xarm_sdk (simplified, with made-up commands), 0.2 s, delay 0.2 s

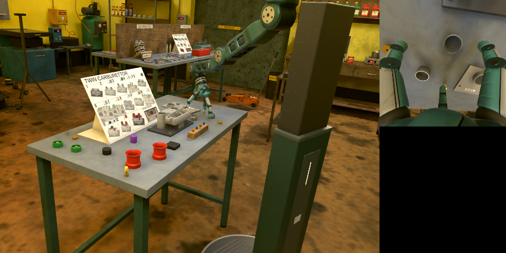R 535 -55 42, 0 0 -100, 100 0 0, 148, tips 0 -84 153, 73 42 153, -73 42 153. Base. Camera -660 1031 545, 71 -61 -35, -63 -78 7
arm.set_servo_cartesian([534.9, -54.6, 42.4, -180.0, 0.0, 90.0])
arm.set_gripper_position(850)
arm.move_thumb(0.0, -84.1, 152.6)
arm.move_index(72.7, 42.0, 152.6)
arm.move_middle(-72.7, 42.0, 152.6)
base.move(0.0, 0.0, 0.0)

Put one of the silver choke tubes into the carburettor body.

arm.set_servo_cartesian([540.5, -54.3, 43.3, -181.1, -0.1, 94.0])
arm.set_gripper_position(758)
arm.move_thumb(0.0, -72.1, 152.5)
arm.move_index(62.7, 36.0, 152.6)
arm.move_middle(-62.7, 36.0, 152.6)
